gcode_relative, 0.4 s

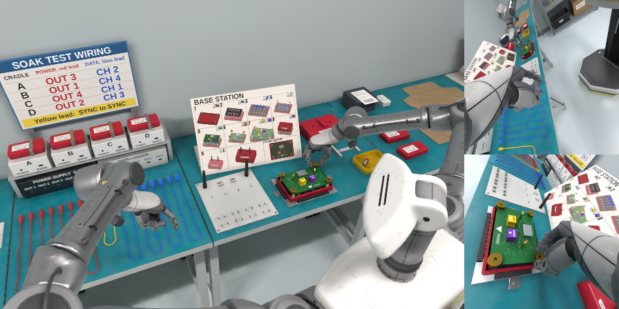R 612 -378 54, -1 -1 -100, 70 71 -1, 14, tips 16 36 134, 26 67 135, 7 66 135, -11 47 60. L 511 322 231, 0 14 -99, -6 99 14, 0, tips 27 -85 102, 31 -119 131, 6 -44 70, -11 -41 63. Base. Camera -112 455 998, 65 -40 -65, -54 -84 -1

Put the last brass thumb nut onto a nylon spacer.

T1 G91 G1 X-0.4 Y1.1 Z-0.6 A0.0 B0.0 C-26.8 S0.2
T2 G91 G1 X0.2 Y0.0 Z-0.1
